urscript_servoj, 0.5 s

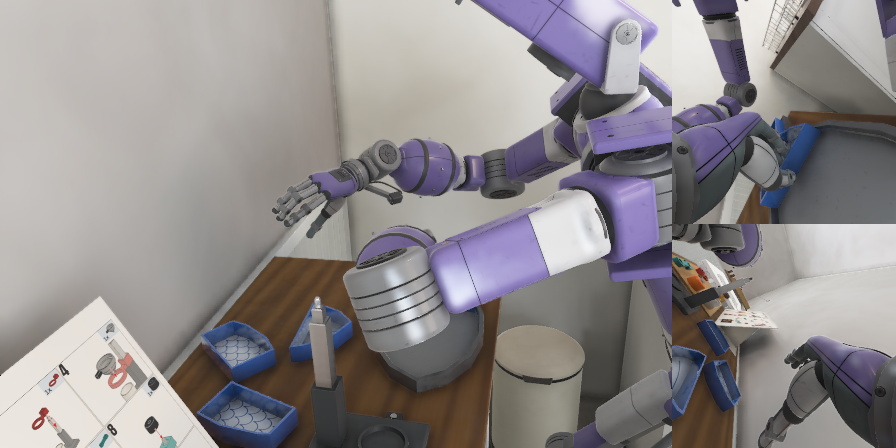R joints 71 40 -38 102 91 -34 -62, 601 -50 976, 62 44 -65, 5 80 59, 96, tips 15 -12 123, 21 106 124, 4 106 125, -13 107 122. L joints 109 38 -108 123 84 -21 -46, 352 -69 842, 25 -37 -90, 46 86 -22, 16, tips 15 -31 125, 21 -63 125, 4 -62 125, -13 -63 121. Torso joints 381. Base. Camera 206 916 1417, 29 -87 -39, -96 -28 -8
servoj([1.2333, 0.7014, -0.6604, 1.7809, 1.5859, -0.5950, -1.0781]) # right
rq_move(0) # right
set_thumb([0.015, -0.012, 0.123]) # right
set_index([0.021, 0.106, 0.124]) # right
set_middle([0.004, 0.106, 0.125]) # right
set_ring([-0.013, 0.107, 0.122]) # right
servoj([1.9064, 0.6588, -1.8774, 2.1391, 1.4665, -0.3697, -0.7962]) # left
rq_move(212) # left
set_thumb([0.015, -0.031, 0.125]) # left
set_index([0.021, -0.063, 0.125]) # left
set_middle([0.004, -0.062, 0.125]) # left
set_ring([-0.013, -0.063, 0.121]) # left
set_torso([0.381])
set_base([0.000, 0.000, 0.0000])

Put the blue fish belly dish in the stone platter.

servoj([1.2799, 0.7192, -0.7139, 1.6152, 1.8845, -0.8496, -1.0355]) # right
rq_move(211) # left
set_thumb([0.015, -0.032, 0.125]) # left
set_index([0.022, -0.063, 0.125]) # left
set_middle([0.005, -0.063, 0.125]) # left
set_ring([-0.013, -0.062, 0.121]) # left
